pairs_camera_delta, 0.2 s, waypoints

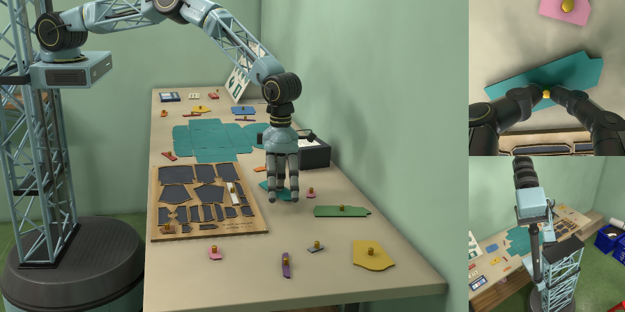R 128 78 1356, 0 94 35, 3 35 -94, 7, tips 0 -17 175, 30 117 163, 0 13 178, -30 117 164. Base. Camera 582, 0 -93 -36

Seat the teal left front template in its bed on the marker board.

position x=-8 y=-16 z=+0 rotation rx=+0.0 ry=+0.9 rz=+0.4 grip=-7 thumb thumb_x=+0 thumb_y=+9 thumb_z=-3 index index_x=+0 index_y=-8 index_z=+6 middle middle_x=+0 middle_y=-14 middle_z=-6 ring ring_x=+0 ring_y=-8 ring_z=+6 | base forward=+0 left=+0 turn_left=+0.0
